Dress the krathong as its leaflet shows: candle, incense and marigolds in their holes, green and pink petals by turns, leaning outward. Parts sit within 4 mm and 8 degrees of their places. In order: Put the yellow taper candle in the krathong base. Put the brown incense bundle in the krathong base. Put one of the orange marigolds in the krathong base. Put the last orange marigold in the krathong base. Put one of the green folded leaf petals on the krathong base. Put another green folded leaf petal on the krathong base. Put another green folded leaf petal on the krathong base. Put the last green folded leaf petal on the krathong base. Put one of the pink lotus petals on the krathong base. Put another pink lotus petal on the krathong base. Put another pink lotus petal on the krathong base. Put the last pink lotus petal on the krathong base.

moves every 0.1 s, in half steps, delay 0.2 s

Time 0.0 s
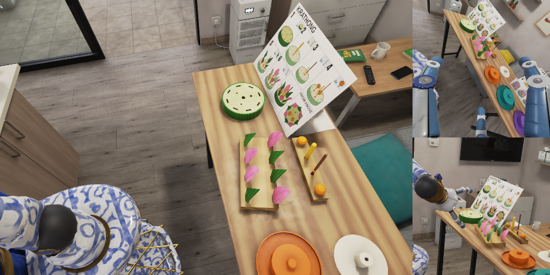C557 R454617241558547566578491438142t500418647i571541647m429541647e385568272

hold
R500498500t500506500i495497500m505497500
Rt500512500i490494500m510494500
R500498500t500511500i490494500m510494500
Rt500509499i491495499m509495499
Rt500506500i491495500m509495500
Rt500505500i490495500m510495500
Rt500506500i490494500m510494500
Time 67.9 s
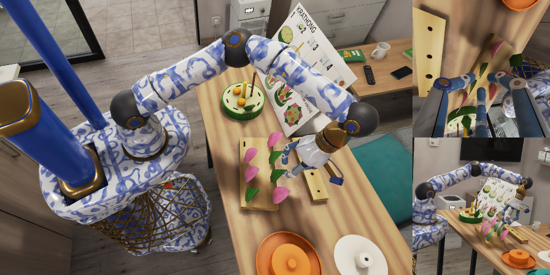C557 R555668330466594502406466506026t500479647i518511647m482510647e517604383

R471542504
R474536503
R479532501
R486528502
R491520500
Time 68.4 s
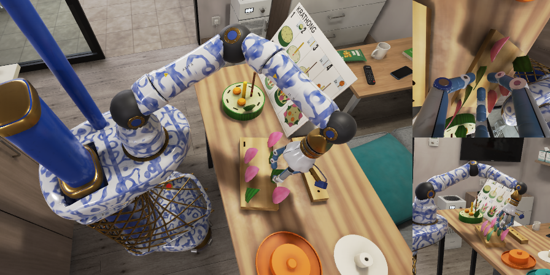C557 R549678330467594501406467505026t500479647i518511647m482510647e515604389

R496512500
hold
hold
hold
Rt500506500i496497500m504498500
hold
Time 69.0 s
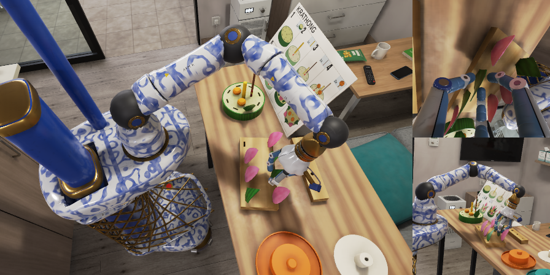C557 R547682331467594501406467505026t500479647i518511647m482510647e515606390

Rt500506500i496497500m504498500
Rt500506500i495498500m504497500
Rt500506500i495498500m504497500
Rt500506500i495498500m504497500
Rt500501500i495497500m501500500
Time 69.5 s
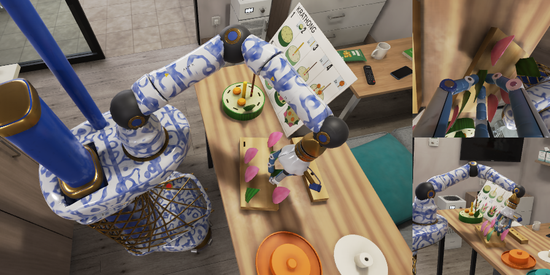C557 R547682331467594501406467505013t500487647i513508647m487508647e515606390

Rt500500499i495496500
Ri495496499
Rt500503499m501499500
Rt500508497i494495496m506496497
Rt500512495i490493493m511493494
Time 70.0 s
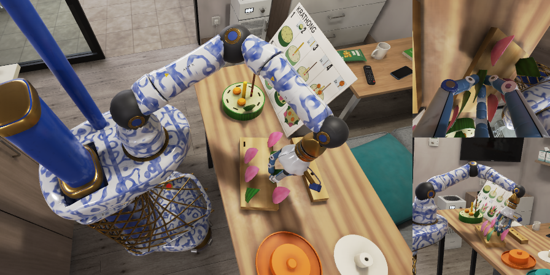C557 R547681331467594501406467505008t500487648i508506648m488507647e515605390

Rt500514493i486490490m514491491
Ri488490491m511492493
Ri489490492m509492494
hold
Ri490490492
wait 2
R500494500
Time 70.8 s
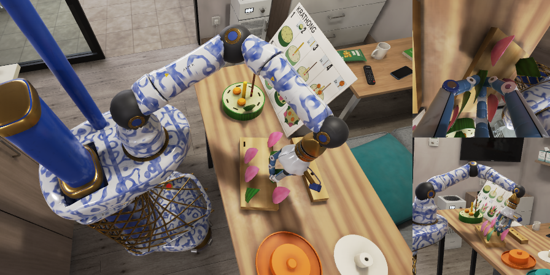C557 R547682331467594501406467505002t500489647i505506646m493506645e515606390

R500486500
R500472500e497494501
R499458502
R499440506501496498500
R501428512502490496500
R501416525504478491500i491489492m508492494
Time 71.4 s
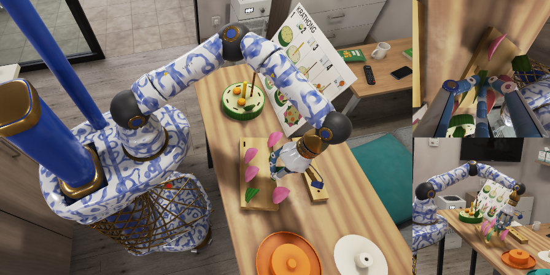C557 R547676331467594501406467505002t500489647i505506646m493506645e514604390

R504408538507468486500
R502400550507460481500e435430533
R501400556506454478500e425430535
R500412569504450478500e414432538
R497428583504448478500e407438539
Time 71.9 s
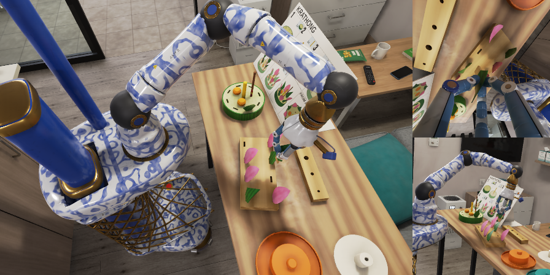C557 R548654338477597499404478483002t500489647i505505646m493505645e503588395

R495452605500446478500e398452548
R492474621496446480500t500514493i492489493e394468553
R488490634492444485500e395480555
R481496638490444488500e401492552
R476500640487446494500
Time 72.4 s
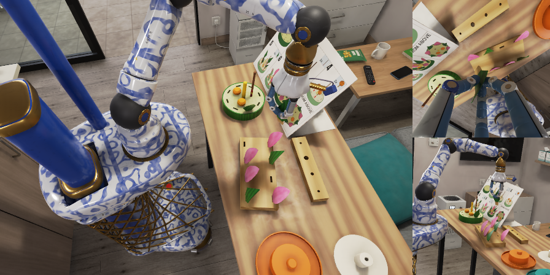C557 R548638362500600494421496439002t500489647i505505646m493505645e477574407

R470500639485446499500
R465500639481446506500t500514492m507492495
R459500638479446512500
R455502634479448516500
R449504631478448518500e468530533
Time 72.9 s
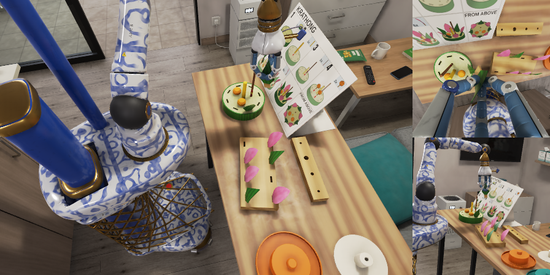C557 R541637398510598483459488409002t500489647i505505646m493505645e454575419

R449512618480452519500e480534532
R454528602482458518500e488534530
R468554569488468516500e496532527
R481576540492478512500e498532526
R492592516496486507500i493488493m506492495e499534524
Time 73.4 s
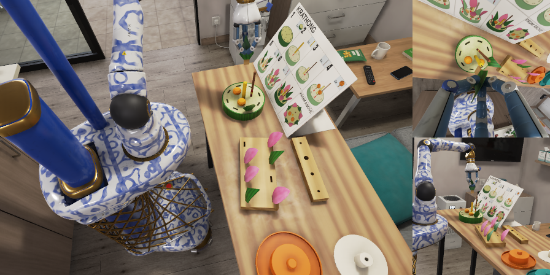C557 R529640430507594467505467406002t500489647i505505646m493505645e446583428

R498598504498492504500
R499590497499496502500
R499574497499496502500
R498548499
R500528500
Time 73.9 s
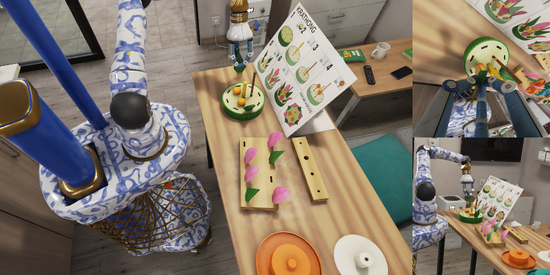C557 R526663435505593463519463409002t500489647i505505646m493505645e446592434

hold
hold
R500500500t500515492i493489494m505493496
hold
hold
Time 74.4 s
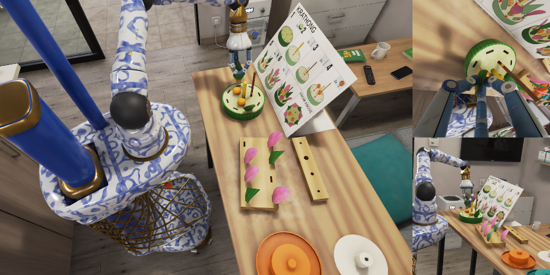C557 R526670435505593463520463409002t500489647i505505646m493505645e446594436

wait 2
R501500498504500500500
R501502498507498499500
R501506498507498499500
R500510500507498499500
R500516500507498499500
R498518499
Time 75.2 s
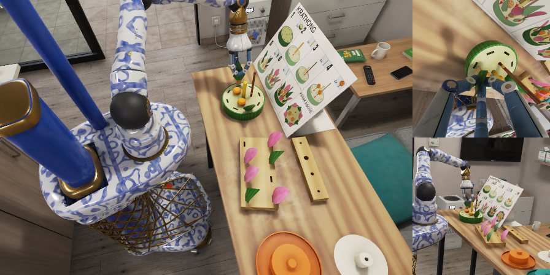C557 R526671435506594467521466408002t500489647i505505646m493505645e446593435

R498516499t501516491i494488494m504493497
R500510500
hold
hold
R500500500
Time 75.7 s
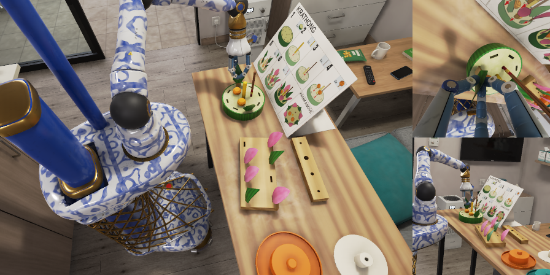C557 R526675435506595470522469407002t500489647i505505646m492505645e446593435

hold
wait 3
R501508498
R501518498
R500522500
R500520500
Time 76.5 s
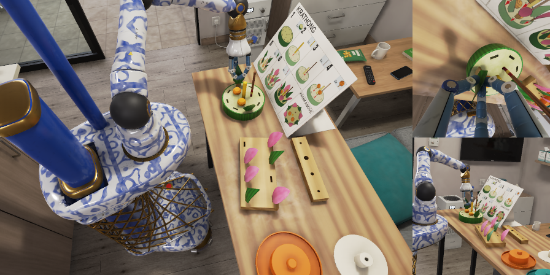C557 R526676435506595470522469407002t500489647i505505646m492505645e446593435

R500512500
hold
hold
Rt500512494i494493496m503494498
Rt500504498i498497499m501498499
R500498500t500499500i501500500m499500500
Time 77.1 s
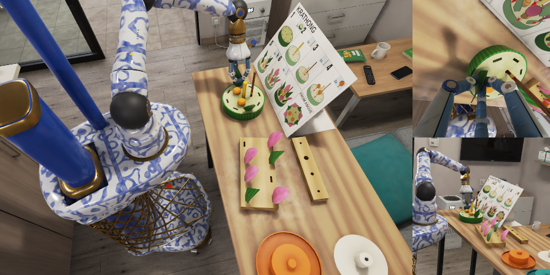C557 R526679435506595470522469407002t500489647i505505646m492505645e447595436

R500496500t500499500i501500500m499500500
Rt500499500i502501500m498501500
Rt500498500i503501500m498501500
Rt500495499i507503500m494503500
Rt500491499i511505500m491505501
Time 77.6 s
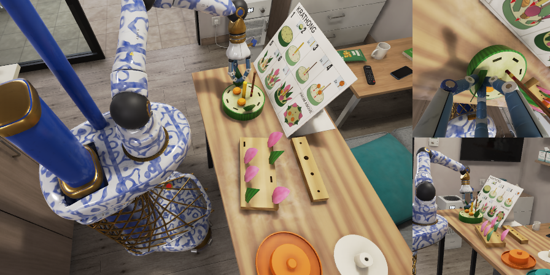C557 R526679435506595470522469407006t500486648i506506646m491506646e447595436

Rt500494499i509504500m492504501
Rm495502501
Ri503500500
R500496500
R498490504
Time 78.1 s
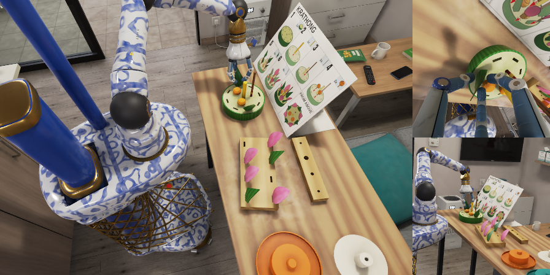C557 R526679435506595470522469407026t500478646i517511646m482511646e447595436

R497478510
R497468516e494496499
R493456523500502500500e492494498
R488446525500504500500e487486494
R475436515505512498500e475472483
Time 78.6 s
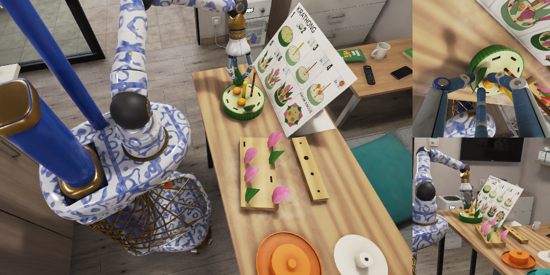C557 R526675437506595470522469407026t500478646i518510646m482511646e446594436

R462432499510522494500
R452434479514532489500
R450438456520542487500
R469454427522550486500
R496472404523554489500
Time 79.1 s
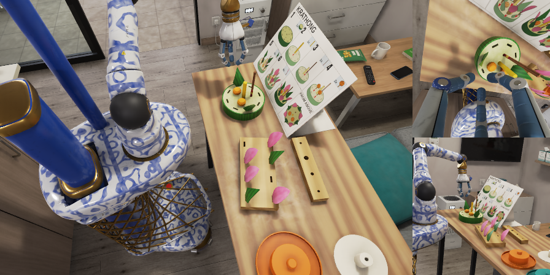C557 R518659439507597475506475403026t500478646i518510646m482511646e437586430

R521486385524556492500e502468470
R536494373523556494500
R543498367523558498500
R545500368522558504500
R545500366520556510500
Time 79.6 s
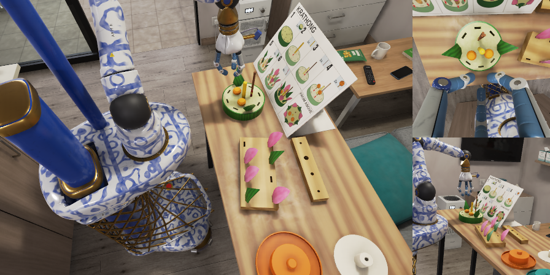C557 R518652414509599494459498409026t500478646i518510646m482511646e432574420

R545500366517556515500
R548502370514556520500
R549506377512554526500
R556516390508554529500
R563526399505552531500
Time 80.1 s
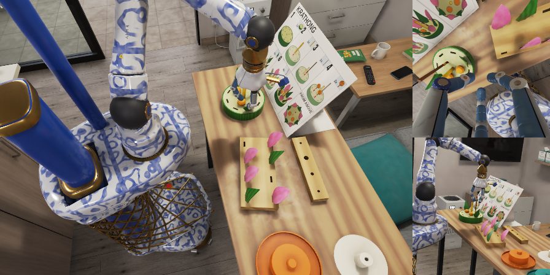C557 R529652380499599510419505442026t500478646i518510646m482511646e460568409

R572538413502550532500
R575548425502548532500
R572550435501544530500
R564544442499538524500
R548534457498528517500
